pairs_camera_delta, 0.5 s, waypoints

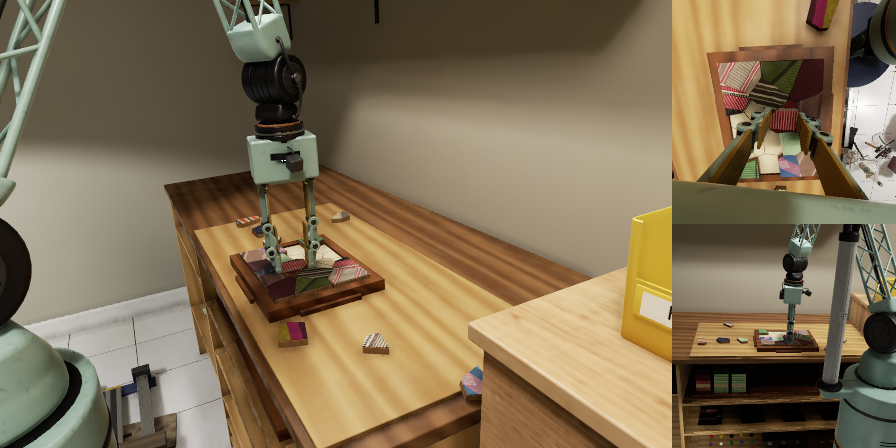R -85 65 932, 7 94 33, -97 15 -22, 50. Base. Camera 1230, -7 -94 -33

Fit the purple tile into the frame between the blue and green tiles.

position x=-1 y=-9 z=-3 grip=+15 | base forward=+0 left=+0 turn_left=+0.0
